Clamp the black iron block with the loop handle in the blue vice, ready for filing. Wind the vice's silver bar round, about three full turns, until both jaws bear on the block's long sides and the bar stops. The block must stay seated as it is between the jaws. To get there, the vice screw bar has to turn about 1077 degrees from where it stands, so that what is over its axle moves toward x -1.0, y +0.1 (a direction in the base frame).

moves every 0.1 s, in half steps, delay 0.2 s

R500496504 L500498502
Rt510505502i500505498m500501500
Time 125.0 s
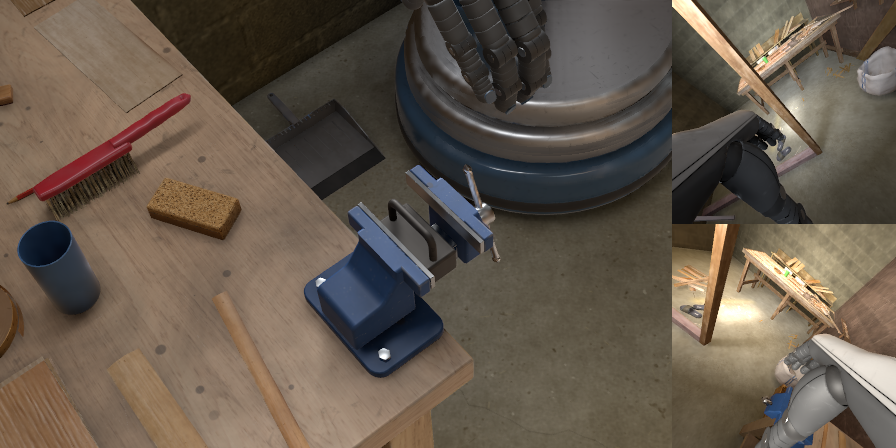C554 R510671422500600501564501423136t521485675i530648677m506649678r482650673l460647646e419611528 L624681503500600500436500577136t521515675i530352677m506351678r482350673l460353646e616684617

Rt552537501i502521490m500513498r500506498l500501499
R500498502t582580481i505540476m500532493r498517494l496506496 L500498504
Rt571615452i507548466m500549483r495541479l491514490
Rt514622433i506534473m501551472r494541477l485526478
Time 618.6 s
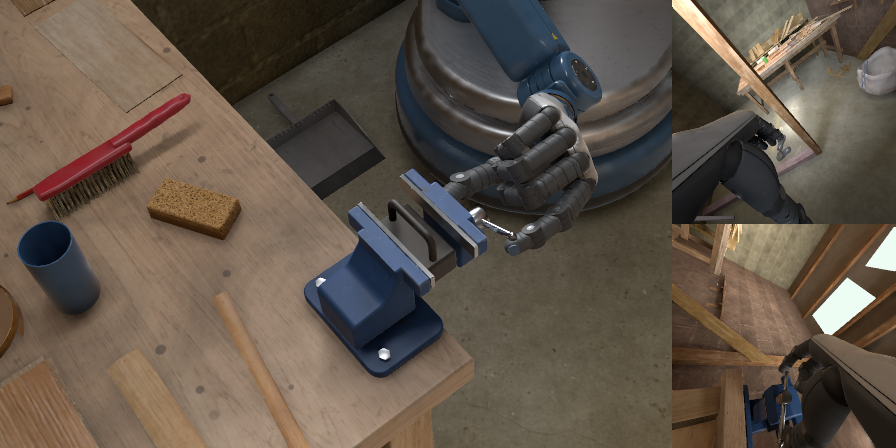C554 R513723403423497436553441439054t492516671i534621678m509562605r486557593l470555585e493680542 L624681503500600501436500577136t521516675i530352677m506351678r482350673l460353646e615683617

R486492501470502481500
hold
R486490501470502481500
R486490501470504481500
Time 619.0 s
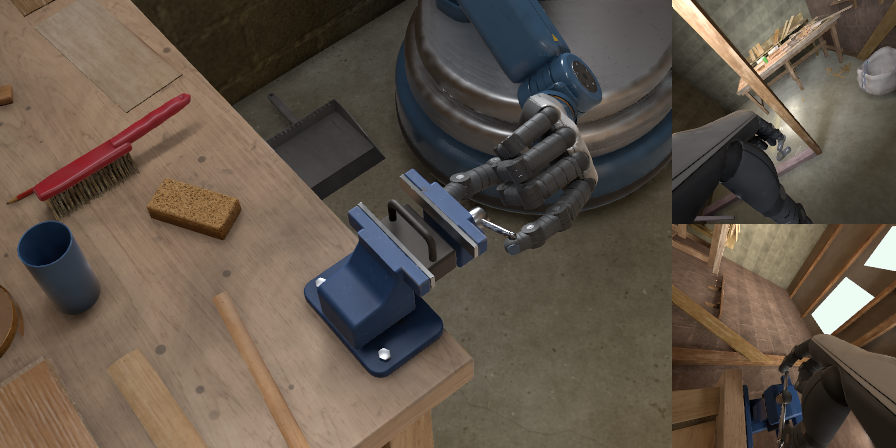C554 R513723403423497436553440440054t492516671i534621679m509562605r486557593l470555585e494680542 L624681503500600501436500577136t521516675i530352677m506351678r482350673l460353646e615683617

R486492500468504481500
hold
R486490501470502481500i469511496
hold
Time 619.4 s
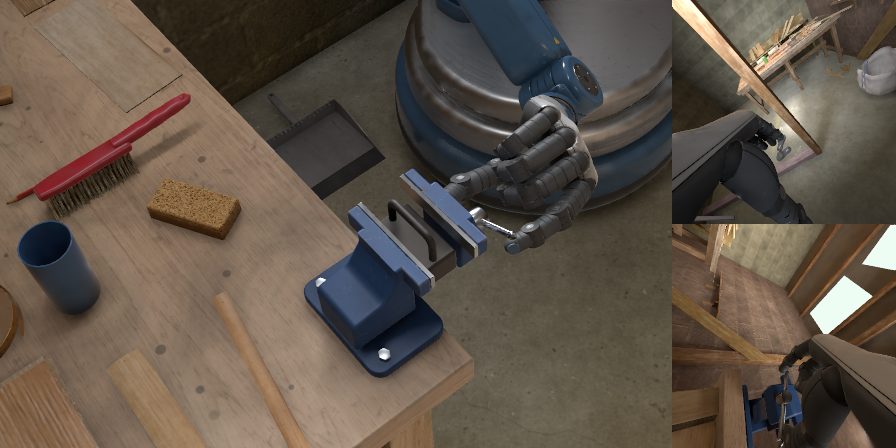C554 R513723403423496436552439441054t492516671i535621679m509562605r486557593l470555585e494680541 L624681503500600501436500577136t521516675i530352677m506351678r482350673l460353646e615683617

R486492501470502481500
hold
R486490500470504479500
hold
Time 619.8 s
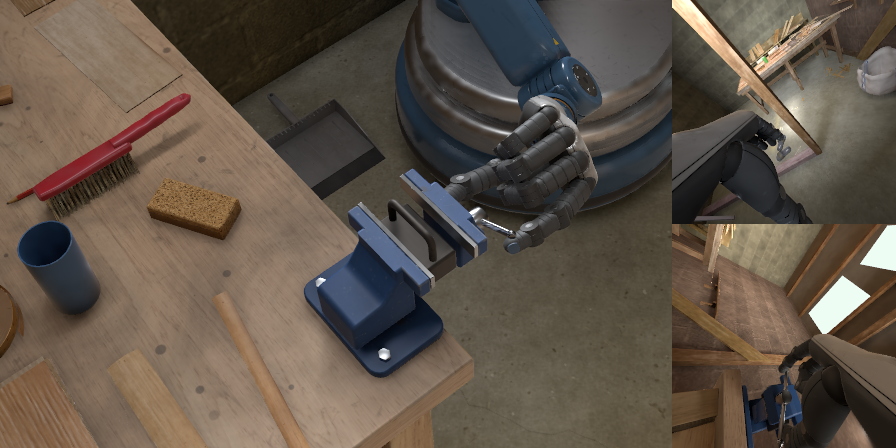C554 R513723403424496436553438442054t492516671i534621680m509562605r486557593l470555585e494680541 L624681503500600501436500577136t521516675i530352677m506351678r482350673l460353646e615683617

R486490501470502479500i469510494
hold
R484490500470504479500
hold
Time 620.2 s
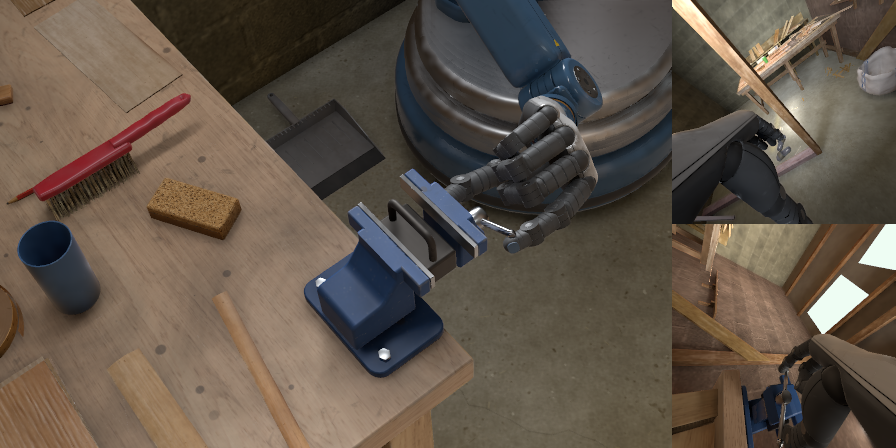C554 R513723403424496436552437442054t492516671i535621680m509562605r486557593l470555585e494680540 L624681503500600501436500577136t521516675i530352677m506351678r482350673l460353646e615683617

R486492501470502481500
R486492501470502479500
hold
hold
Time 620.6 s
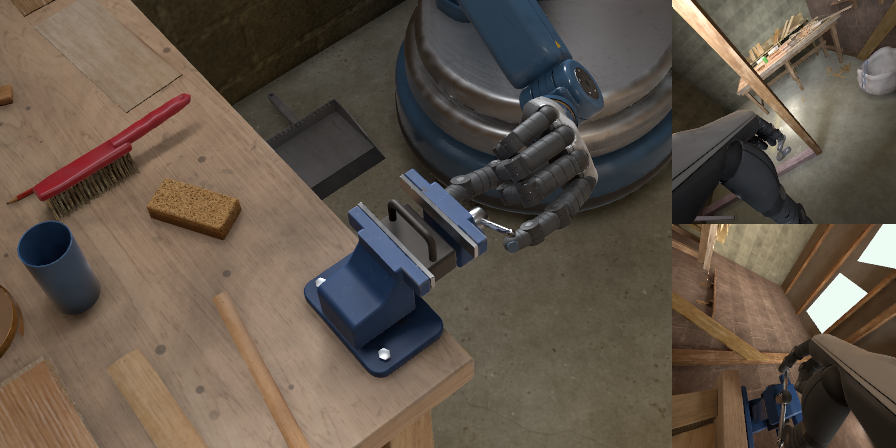C554 R513723403423496436551436443054t492516671i535621679m509562605r486557593l470555585e495680540 L624681503500600500436500577136t521516675i530352677m506351678r482350673l460353646e615683617

R484492502470504481500
hold
R486492501470502479500
R486492501470502479500
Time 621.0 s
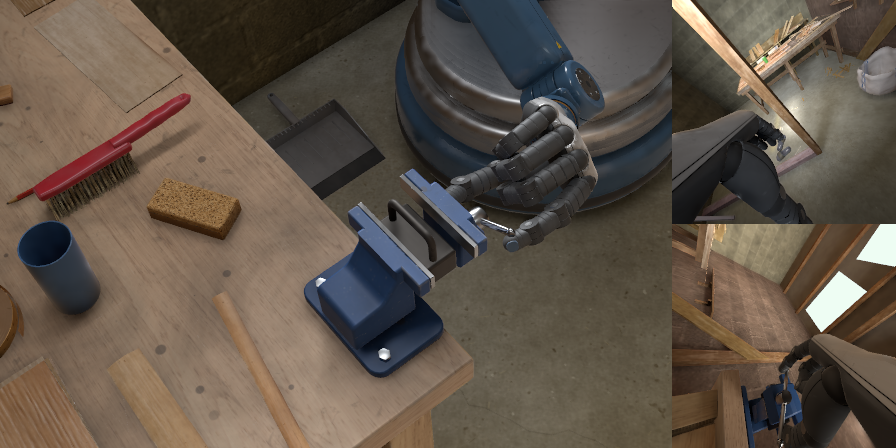C554 R513723403423496436550435443054t492516671i535621679m509562605r486557593l470555585e495681540 L624681503500600501436500577136t521516675i530352677m506351678r482350673l460353646e615683617

R486492501470502479500
hold
R484492502470504481500
R484492502470504481500
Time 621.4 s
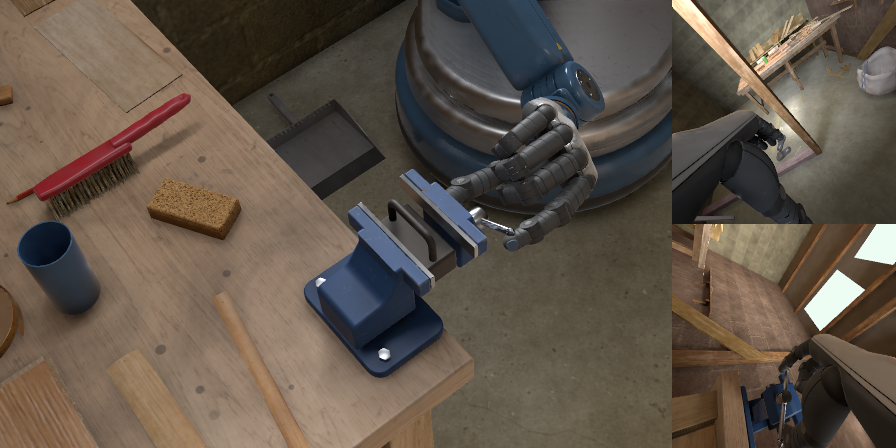C554 R513723403423496436550434444054t492516671i535621679m509562605r486557593l470555585e496681539 L624681503500600500436500577136t521516675i530352677m506351678r482350673l460353646e615683617

hold
hold
R486492501470502481500
hold
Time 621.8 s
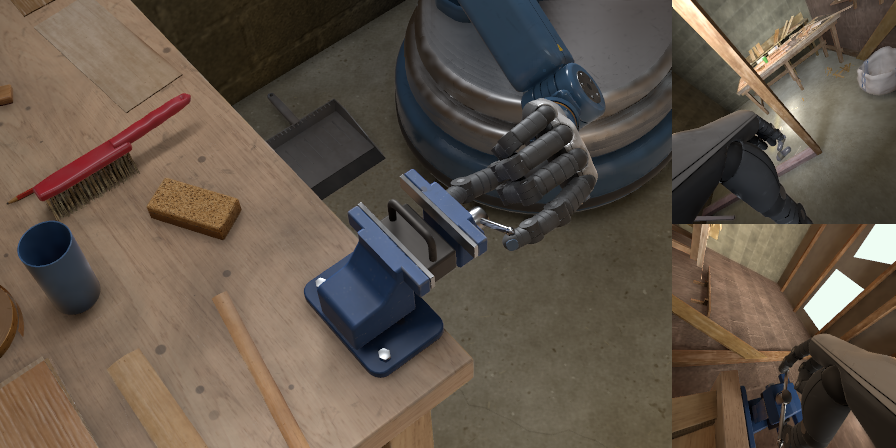C554 R513723403423496436549433445054t493516671i535621679m509562605r486557593l470555585e496681539 L624681503500600501436500577136t521516675i530352677m506351678r482350673l460353646e615683617

R486490500470502479500
hold
hold
R486490501470502481500i469509495
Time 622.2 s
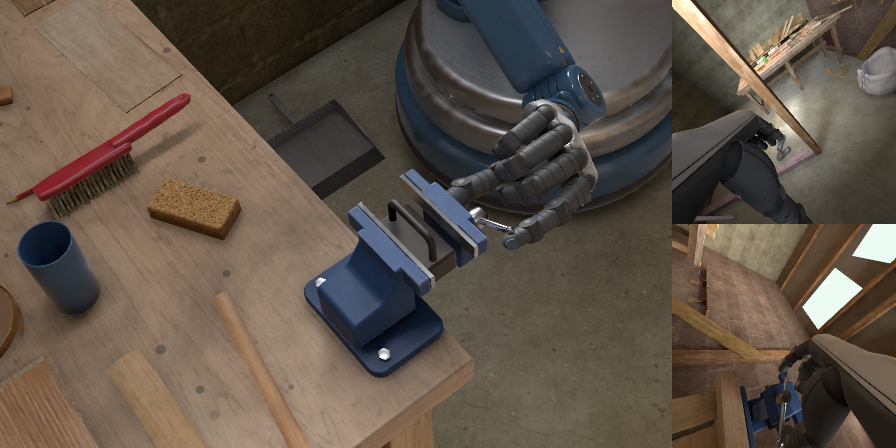C554 R513723403423496437549432446054t492516671i535621679m509562605r486557593l470555585e497681538 L624681503500600500436500577136t521516675i530352677m506351678r482350673l460353646e615683617

R486490501470502479500
hold
R486490501470502479500
hold
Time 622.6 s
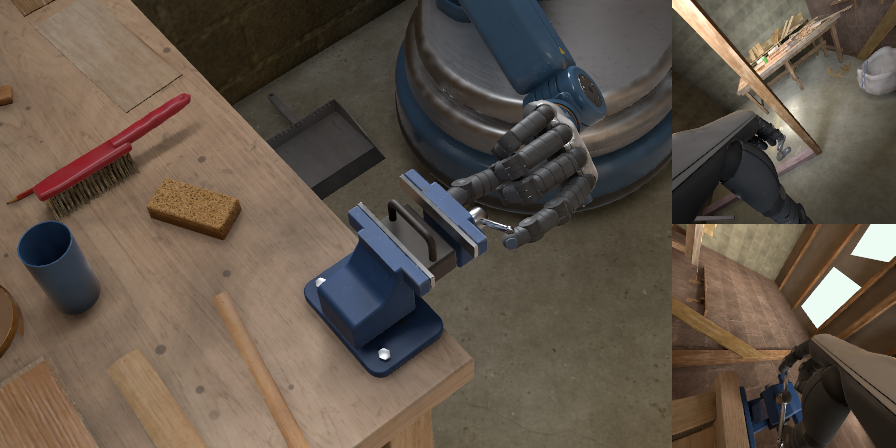C554 R513723403423496436548431446054t492516671i535621679m509562605r486557593l470555585e497681538 L624681503500600501436500577136t521516675i530352677m506351678r482350673l460353646e615683617

hold
R486490500470502479500
hold
R486490501470502479500
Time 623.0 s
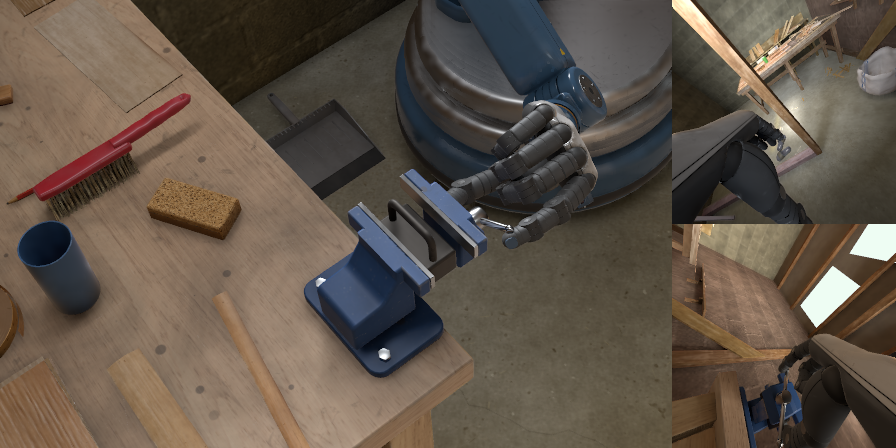C554 R513723403423495437548430447054t493516671i535621679m509562605r486557593l470555585e497681538 L624681503500600501436500577136t521516675i530352677m506351678r482350673l460353646e615683617

hold
hold
R486490500470502479500
hold
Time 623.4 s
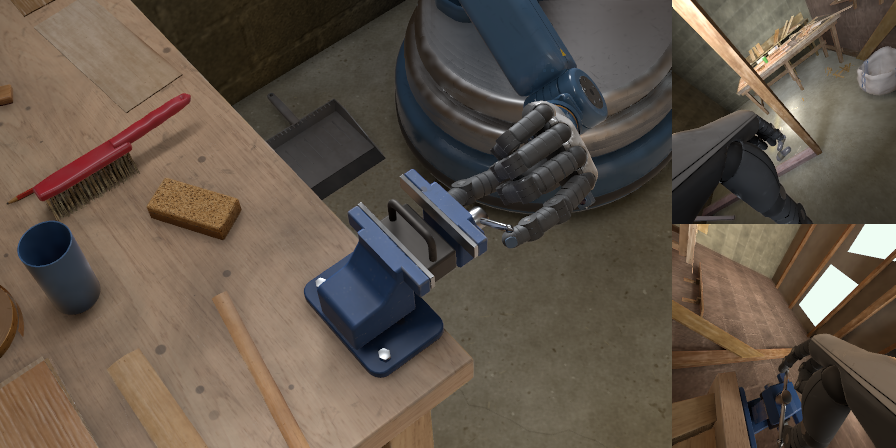C554 R513723402423495436547429448054t492516671i535621679m509562605r486557593l470555585e498681538 L624681503500600501436500577136t521516675i530352677m506351678r482350673l460353646e615683617

R486490501470502479500
hold
R486490500470504479500
hold
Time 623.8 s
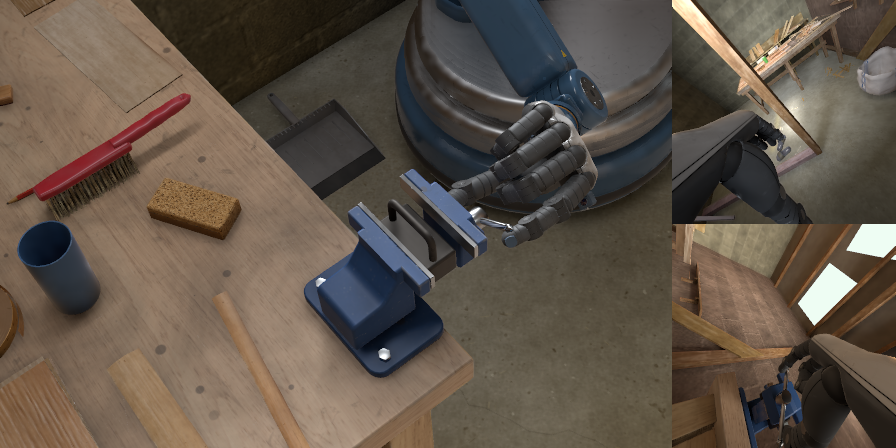C554 R513722402423496436547428449054t492516671i535621679m509562605r486557593l470555585e498681537 L624681503500600501436500577136t521516675i530352677m506351678r482350673l460353646e615683617

R486490501470502479500
R486490501470502479500
hold
R486490500470502479500
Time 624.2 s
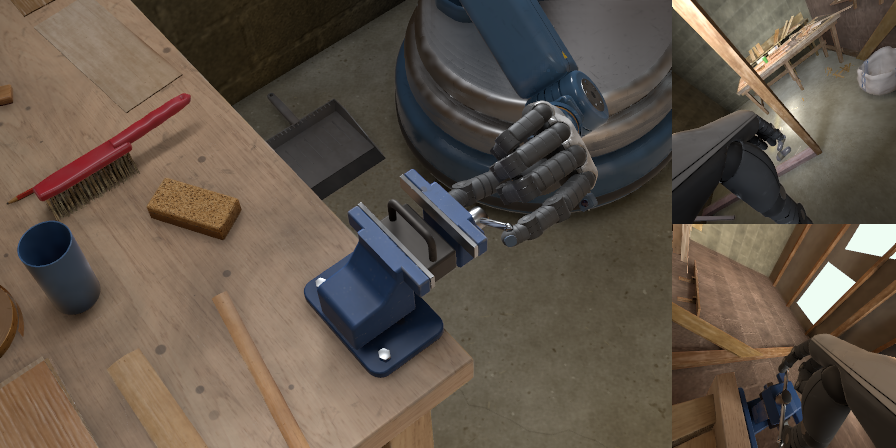C554 R513722402423495436546427449054t492515671i535621679m509562605r486557593l470555585e498681537 L624681503500600501436500577136t521516675i530352677m506351678r482350673l460353646e615683617

R486490501468502479500
hold
hold
R486490500470504479500
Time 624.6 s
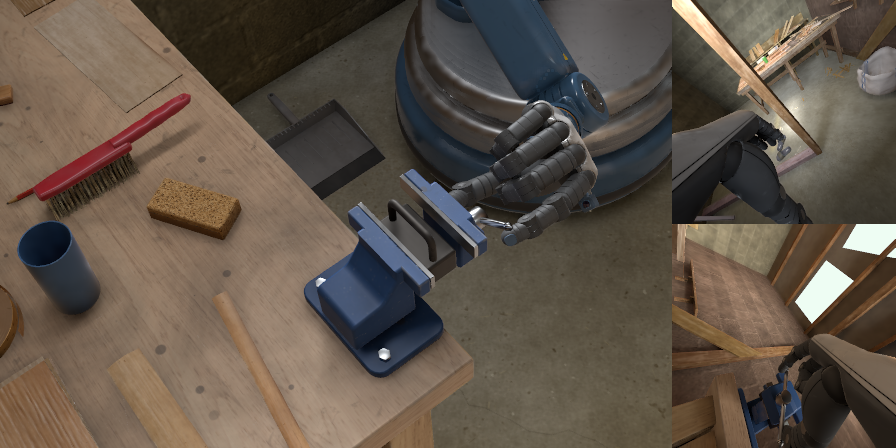C554 R513722402423495436545426451054t492515671i535620679m509562605r486557593l470555585e499681536 L624681503500600500436500577136t521516675i530352677m506351678r482350673l460353646e615683617

hold
Ri468511495
R486490501470502479500
hold
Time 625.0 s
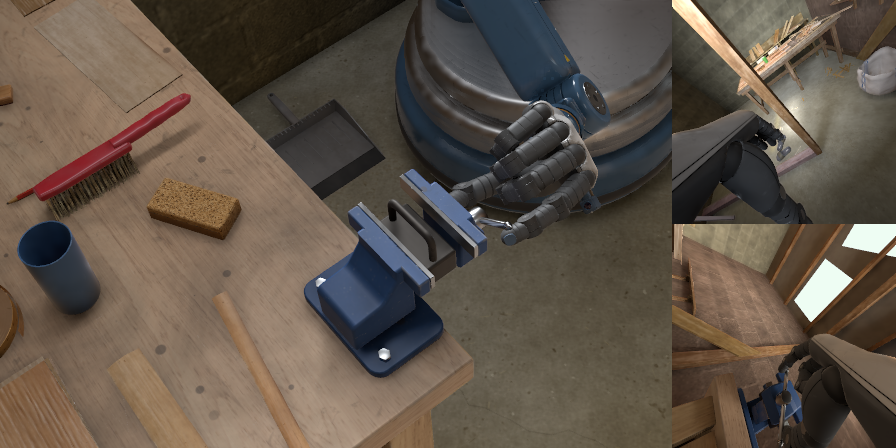C554 R513722402423495437545425451054t492515671i535620679m509562605r486557593l470555585e500681536 L624681503500600501436500577136t521516675i530352677m506351678r482350673l460353646e615683617

R486490501470502479500
hold
R486490501470502479500i468511494
hold
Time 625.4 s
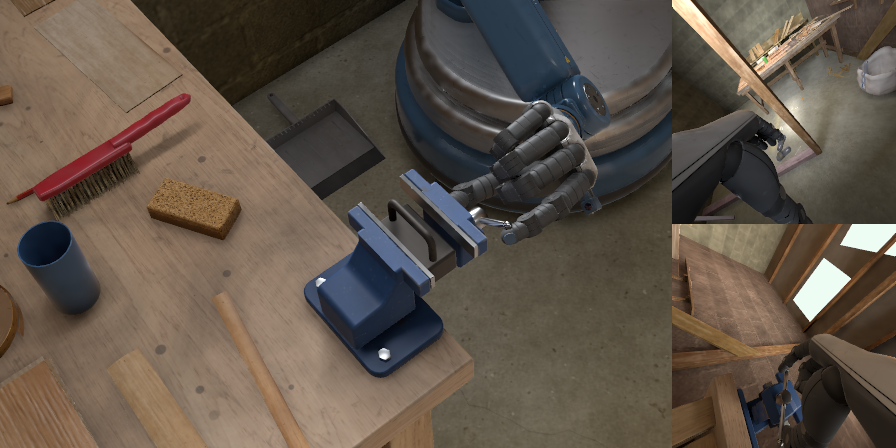C554 R513722402423495437544424452054t492515671i535620679m509562605r486557593l470555585e500681536 L624681503500600501436500577136t521516675i530352677m506351678r482350673l460353646e615683617

R486490501470502479500
hold
R486490501468504481500
hold
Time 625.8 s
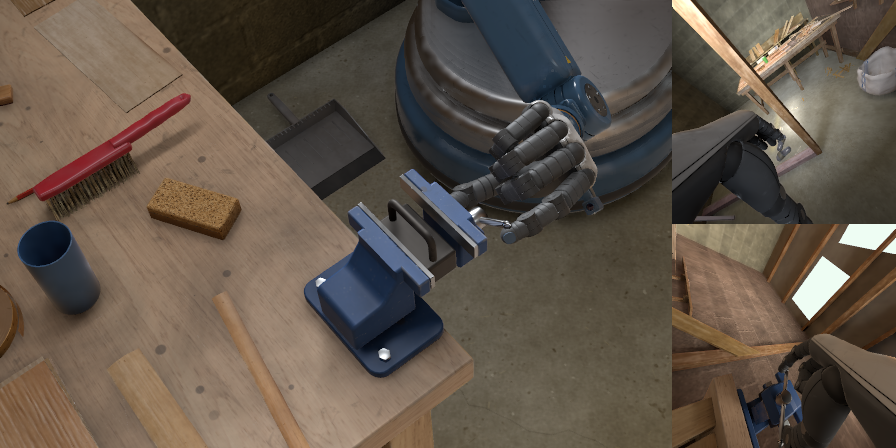C554 R513722402423496437543423453054t492515671i535620679m509562605r486557593l470555585e500681535 L624681503500600501436500577136t521516675i530352677m506351678r482350673l460353646e615683617

R486490501470502481500
R486490501470502479500
hold
Ri467512495
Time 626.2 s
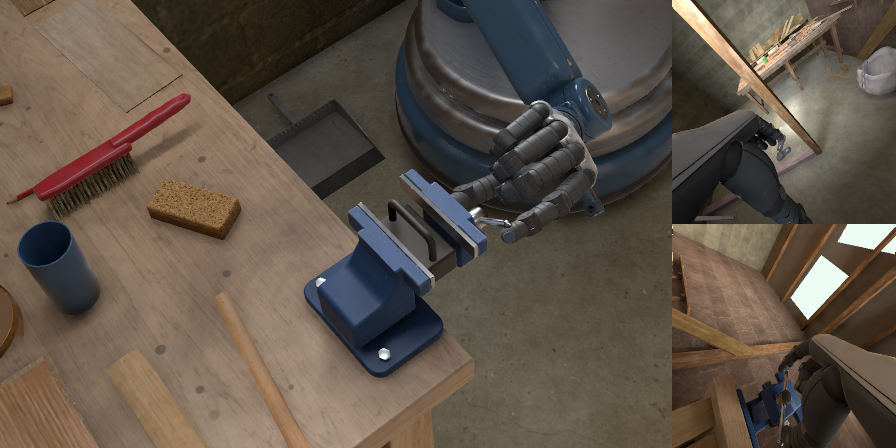C554 R513722402423495437543422454054t492515671i536620679m509562605r486557593l470555585e501681535 L624681503500600501436500577136t521516675i530352677m506351678r482350673l460353646e615683617

R486490501470502481500
R486490501468502479500
hold
Ri467511495
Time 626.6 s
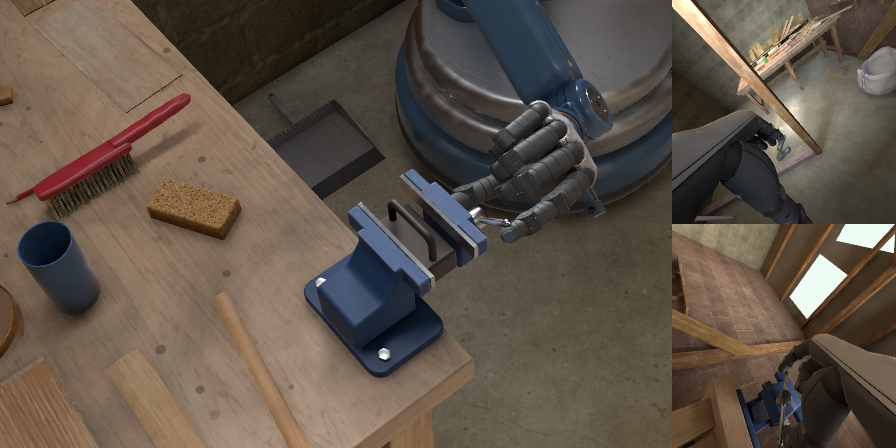C554 R513722402423495437542422455054t492516671i536621679m509562605r486557593l470555585e501681534 L624681503500600501436500577136t521516675i530352677m506351678r482350673l460353646e615683617

hold
R486490501470502479500
hold
R486490501470502479500
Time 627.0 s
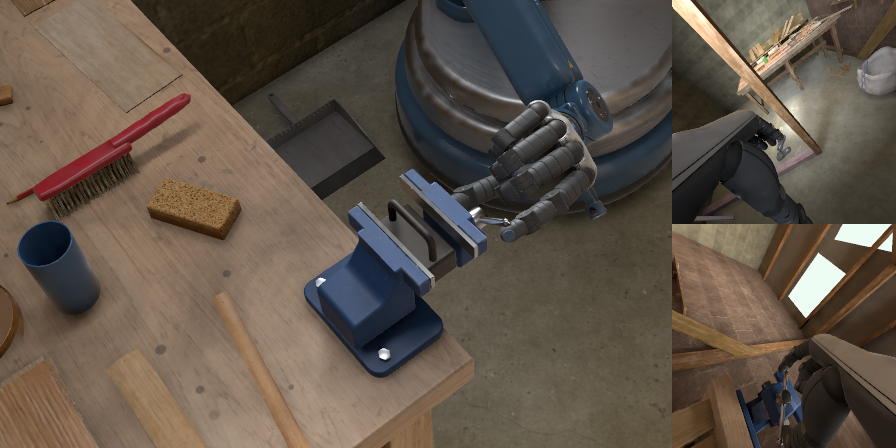C554 R513722402423495437542421455054t493516671i536621679m509562605r486557593l470555585e502681534 L624681503500600501436500577136t521516675i530352677m506351678r482350673l460353646e615683617

hold
R486490501470504479500
hold
R486490501470502479500
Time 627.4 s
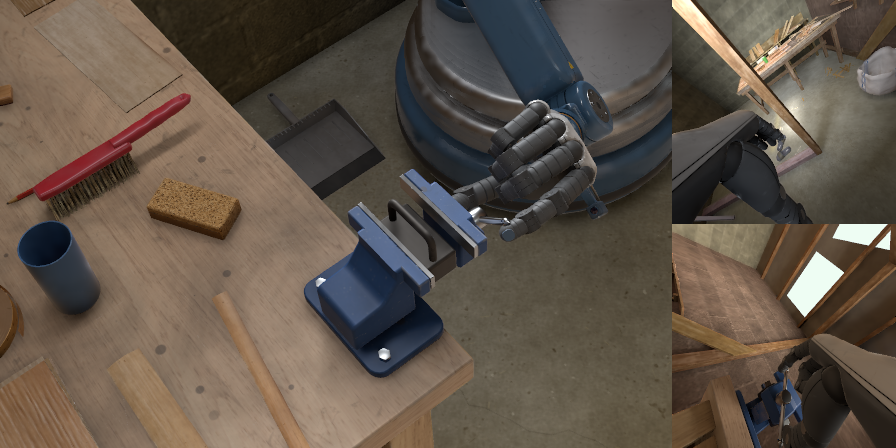C554 R513722403423495437541420456054t492516671i536621679m509562605r486557593l470555585e502681534 L624681503500600501436500577136t521516675i530352677m506351678r482350673l460353646e615683617

R486490501470502479500
R486490501470504479500
R486490501470504479500
hold
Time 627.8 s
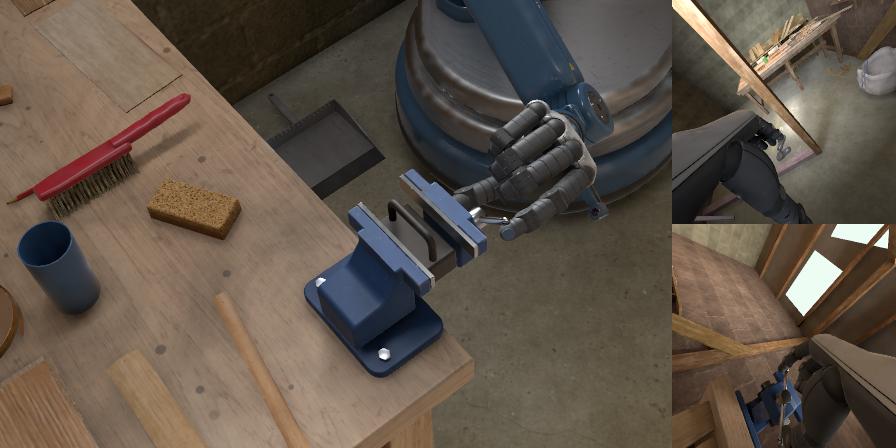C554 R513722402423495437540419457054t492516671i536621679m509562605r486557593l470555585e502681533 L624681503500600501436500577136t521516675i530352677m506351678r482350673l460353646e615683617

R486490501470502479500
hold
R484490502470504479500
R484492502470504479500i467511494
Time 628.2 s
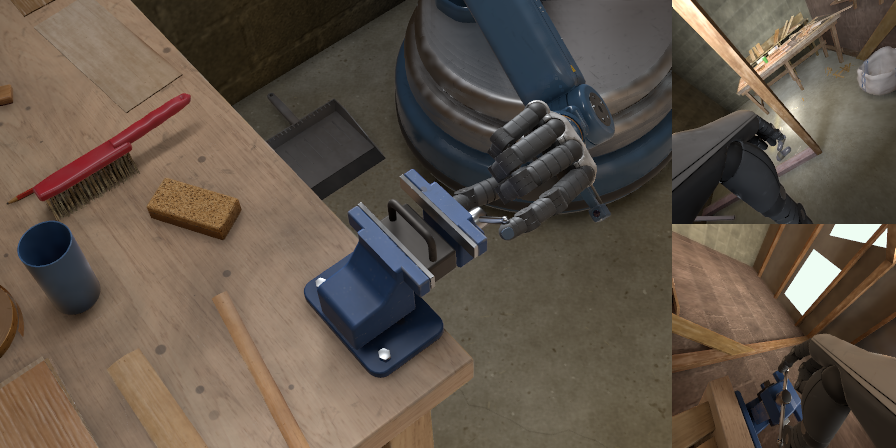C554 R513722402423495437540418458054t492516671i536621679m509562605r486557593l470555585e503681533 L624681503500600501436500577136t521516675i530352677m506351678r482350673l460353646e615683617

hold
R486490501470502479500
hold
R486492501470504479500
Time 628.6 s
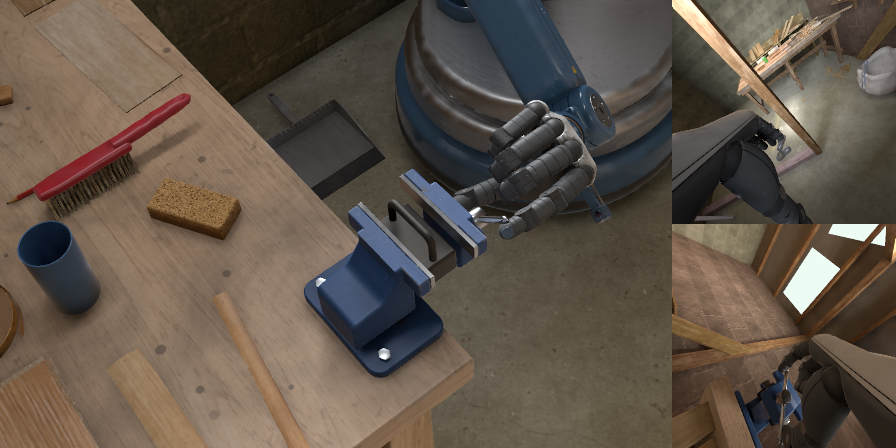C554 R513722402422495437539417459054t492516671i536621679m509562605r486557593l470555585e503681532 L624681503500600501436500577136t521516675i530352677m506351678r482350673l460353646e615683617

hold
R486492501470502481500
hold
R484490502470504481500
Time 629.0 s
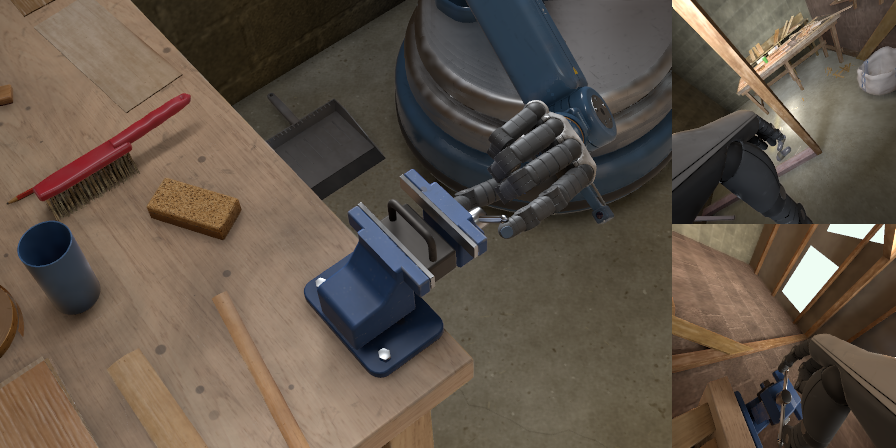C554 R513722402422495437538417460054t492516671i536621679m509562605r486557593l470555585e504681532 L624681503500600501436500577136t521516675i530352677m506351678r482350673l460353646e615683617

hold
hold
hold
R486490501470502481500
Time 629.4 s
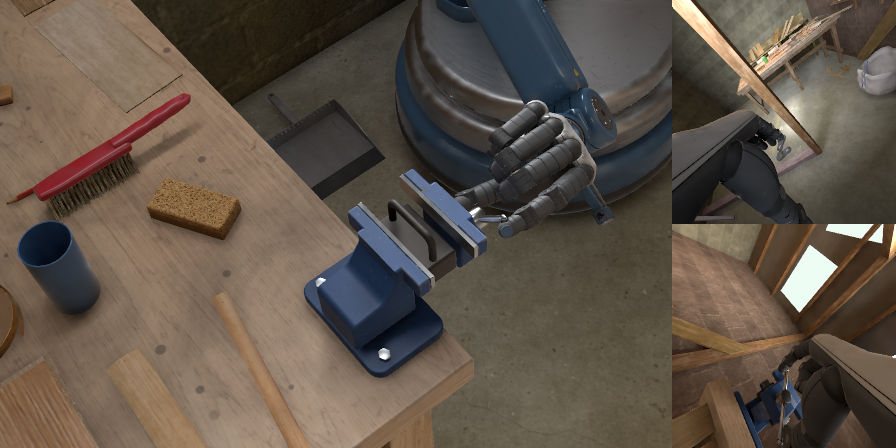C554 R513722402422495437538416461054t493516671i536621679m509562605r486557593l470555585e504681532 L624681503500600501436500577136t521516675i530352677m506351678r482350673l460353646e615683617

hold
R486490501470502479500
hold
hold
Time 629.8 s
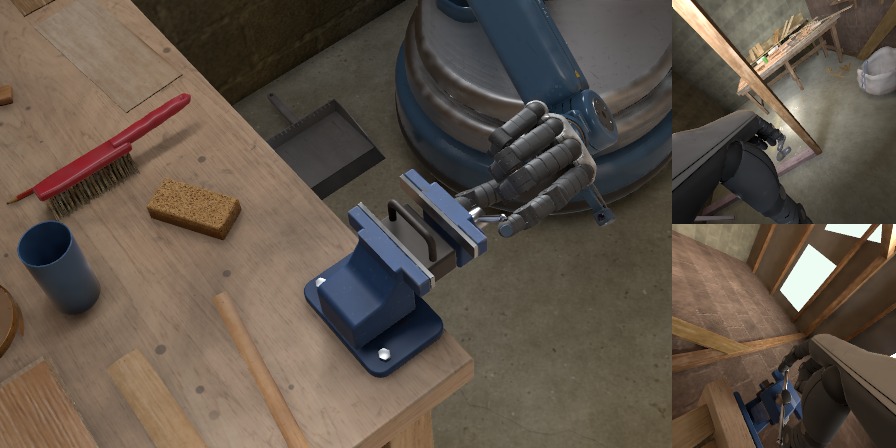C554 R513722402422494438537416461054t493516671i536621679m509562605r486557593l470555585e505681531 L624681503500600501436500577136t521516675i530352677m506351678r482350673l460353646e615683617

R486490501470502481500
hold
R486490501470502479500
hold
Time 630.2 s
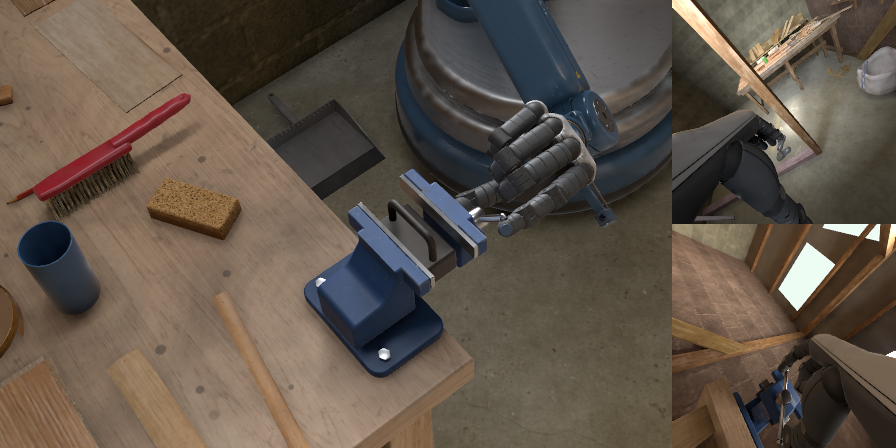C554 R513722402422494437536415463054t492516671i536621679m509562605r486557593l470555585e505681531 L624681503500600501436500577136t521516675i530352677m506351678r482350673l460353646e615683617

hold
R486492501470504481500
hold
R486490501470502481500
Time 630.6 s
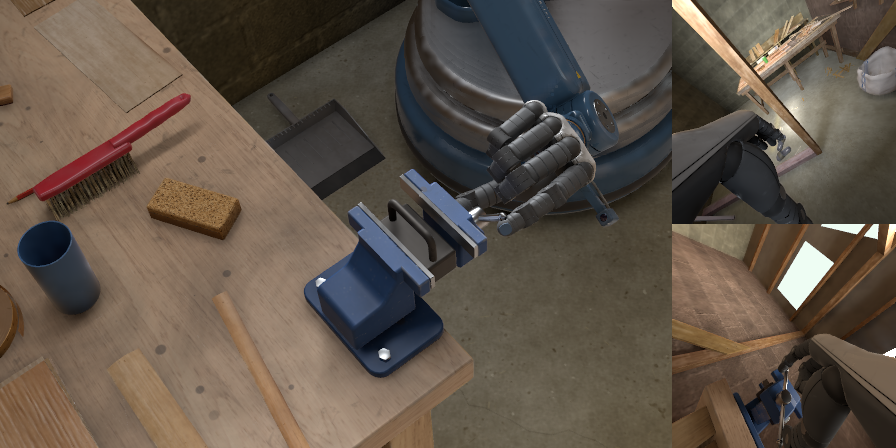C554 R513722402422495437536414463054t493516671i536621679m509562605r486557593l470555585e506681531 L624681503500600501436500577136t521516675i530352677m506351678r482350673l460353646e615683617

R486490501470502479500
hold
R486490501470504481500
hold
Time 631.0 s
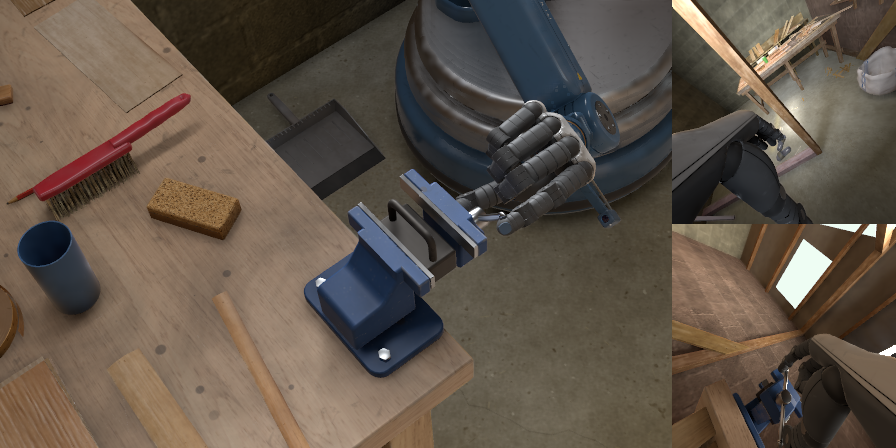C554 R513722402422495437534413465054t492516671i536621679m509562605r486557593l470555585e506681530 L624681503500600501436500577136t521516675i530352677m506351678r482350673l460353646e615683617

R486490501470504481500
hold
R486490501470504481500
R486490501470502479500
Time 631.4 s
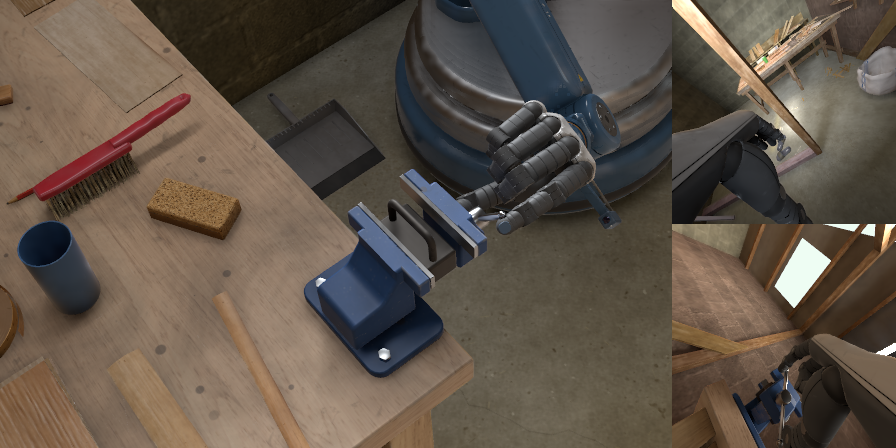C554 R513722402422494438534413465054t492515671i536621679m509562605r486557593l470555585e507681530 L624681503500600501436500577136t521516675i530352677m506351678r482350673l460353646e615683617

R486490501470502479500
Ri467511495
R486490501470504481500
hold
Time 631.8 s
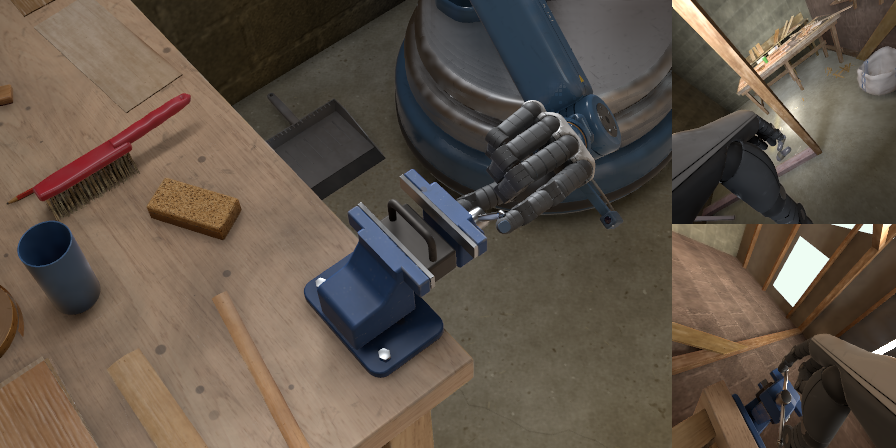C554 R513722402422495437533412467054t492516671i536621679m509562605r486557593l470555585e507681529 L624681503500600500436500577136t521516675i530352677m506351678r482350673l460353646e615683617

R486490501470504481500
hold
R486490501470504481500
R486490501470504479500
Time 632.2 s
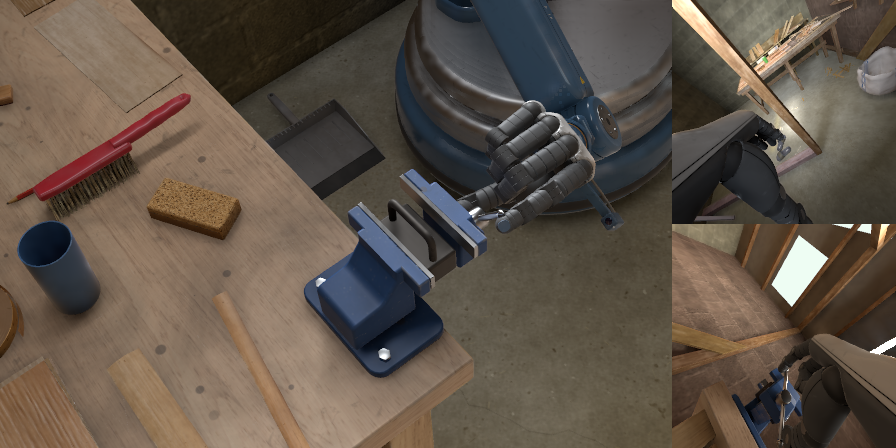C554 R513722402422494437533411468054t492515671i536621679m509562605r486557593l470555585e508681529 L624681503500600501436500577136t521516675i530352677m506351678r482350673l460353646e615683617

hold
hold
R484490502470504481500
hold
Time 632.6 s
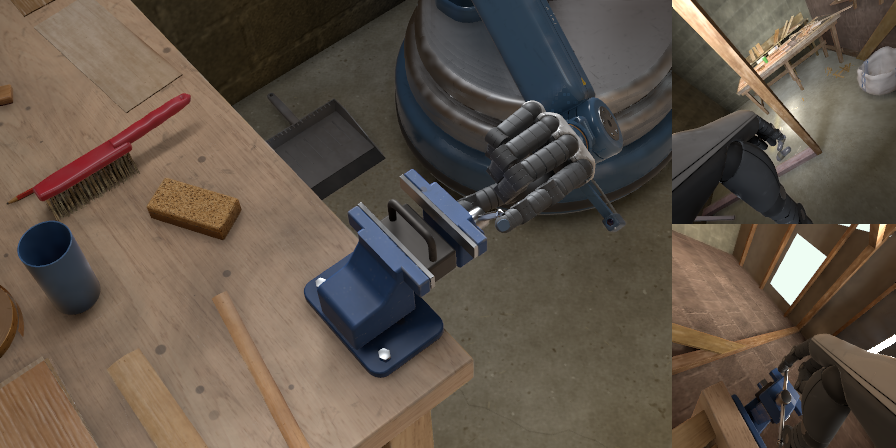C554 R513722402422494438532411468054t492515671i536621679m509562605r486557593l470555585e508681528 L624681503500600501436500577136t521516675i530352677m506351678r482350673l460353646e615683617

R486490501470504479500
hold
hold
R484490502470504481500
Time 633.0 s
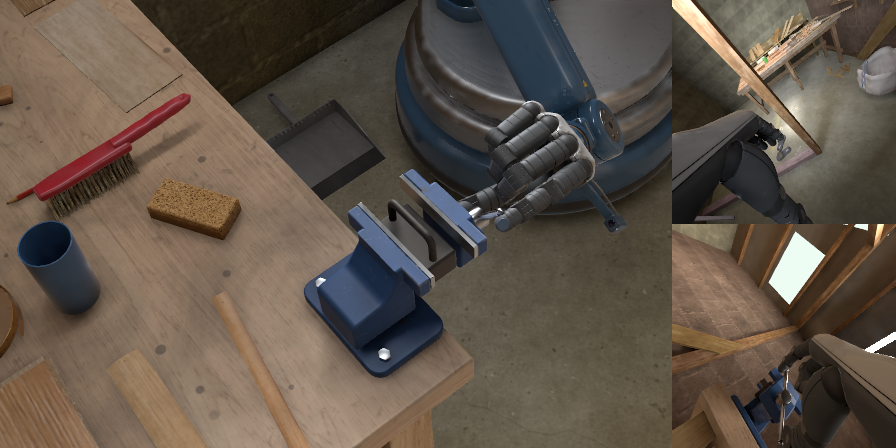C554 R513722402422494438531410470054t492516671i536621679m509562605r486557593l470555585e509681528 L624681503500600501436500577136t521516675i530352677m506351678r482350673l460353646e615683617

Ri467511494
R484490502470504479500
hold
R486490501470504481500
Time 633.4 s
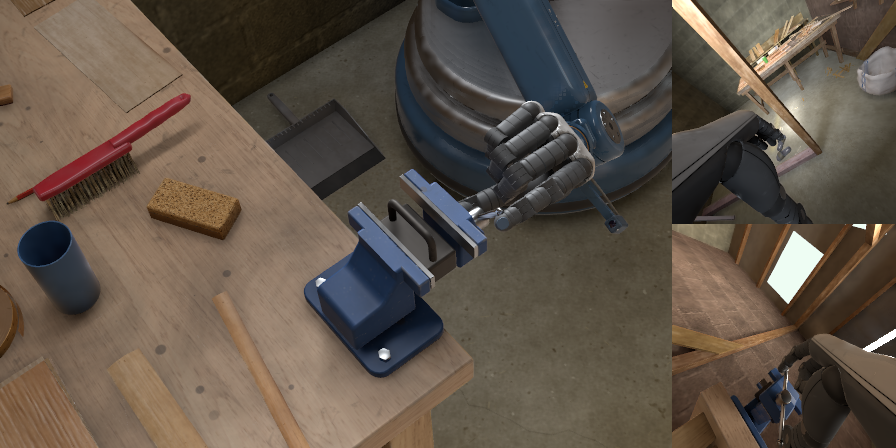C554 R513721402422494438530409471054t492516671i536621679m509562605r486557593l470555585e509680527 L624681503500600500436500577136t521516675i530352677m506351678r482350673l460353646e615683617

hold
hold
R484492504470504481500
hold
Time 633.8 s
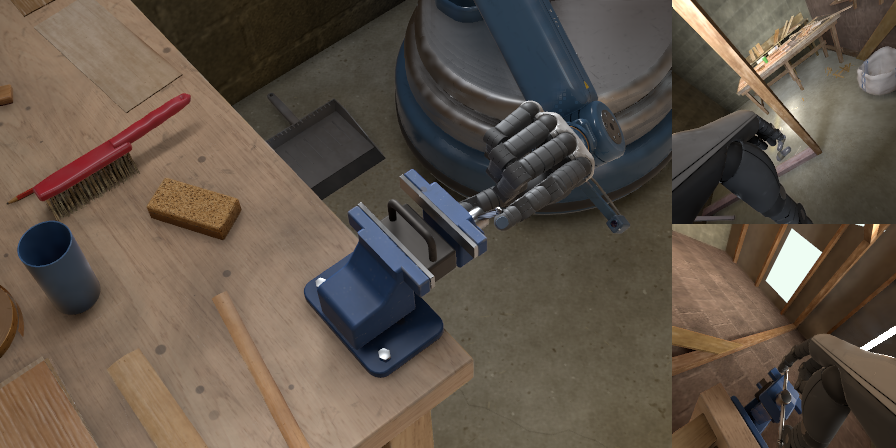C554 R513721402422494437529409472054t492516671i536621679m509562605r486557593l470555585e510680527 L624681503500600501436500577136t521516675i530352677m506351678r482350673l460353646e615683617

R484492502470504481500
hold
hold
R484492502470506483500
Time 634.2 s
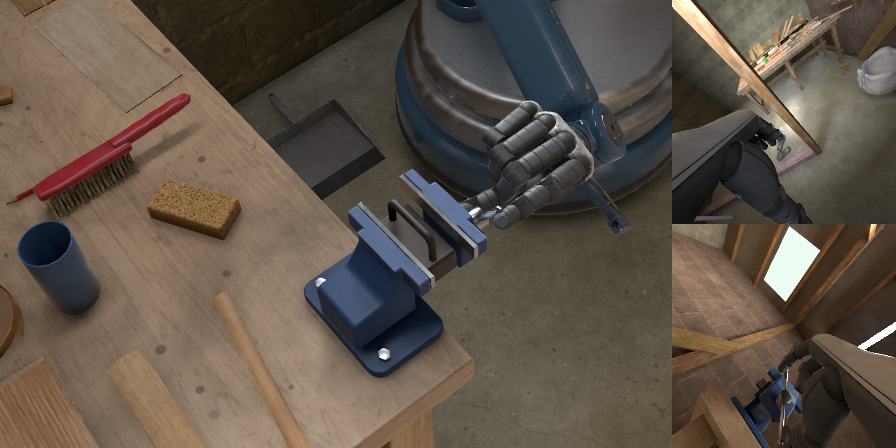C554 R513721402422495437528408473054t492516671i536621679m509562605r486557593l470555585e510680527 L624681503500600500436500577136t521516675i530352677m506351678r482350673l460353646e615683617

hold
Ri467511495
R484490504470504481500
hold
